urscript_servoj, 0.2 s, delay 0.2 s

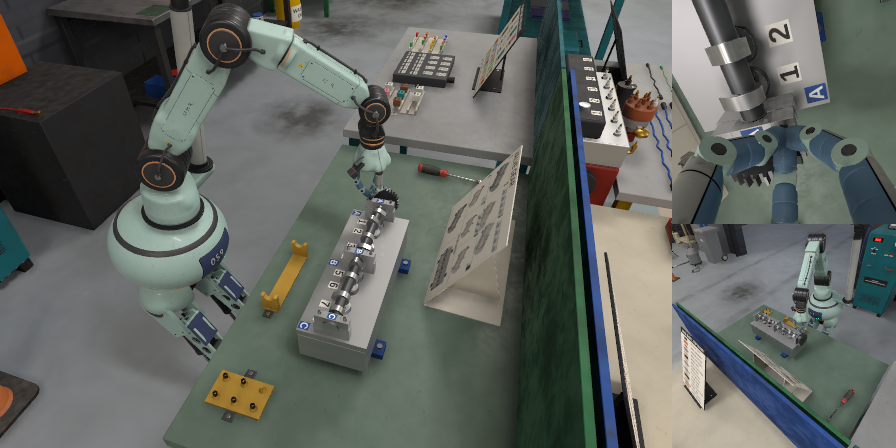R joints -20 22 96 -4 55 -113, 464 172 198, 0 0 -100, -71 70 0, 0, tips 0 -5 146, 5 4 146, -6 4 146. Torso joints 266. Base. Camera 714 -770 945, -26 70 -66, 94 33 -2
servoj([-0.3554, 0.3772, 1.6707, -0.0667, 0.9551, -1.9717])
rq_move(255)
set_thumb([0.000, -0.005, 0.146])
set_index([0.005, 0.004, 0.146])
set_middle([-0.006, 0.004, 0.146])
set_torso([0.266])
set_base([0.000, 0.000, 0.0000])

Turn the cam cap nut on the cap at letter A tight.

servoj([-0.3538, 0.3847, 1.6670, -0.0671, 0.9542, -1.0129])
rq_move(181)
set_thumb([0.000, 0.021, 0.127])
set_index([-0.029, -0.016, 0.115])
set_middle([0.027, -0.015, 0.116])
set_base([0.000, 0.000, -0.0001])
